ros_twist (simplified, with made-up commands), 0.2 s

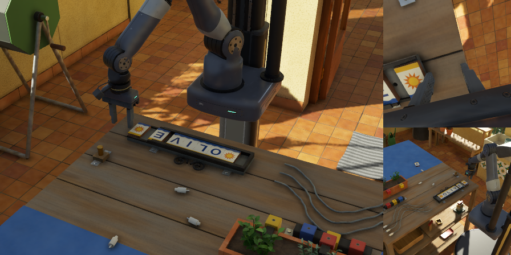R 456 -188 33, 1 0 -100, -2 -100 0, 51. Base. Camera 1648 624 962, -75 -35 -56, -43 90 0

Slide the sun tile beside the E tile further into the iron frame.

twist: {linear: {x: 0.001, y: 0.014, z: -0.019}, angular: {x: 0.00, y: 0.00, z: 0.00}}
gripper: {position: 0.051}
cmd_vel: {linear: {x: 0.000, y: 0.000}, angular: {z: 0.00}}
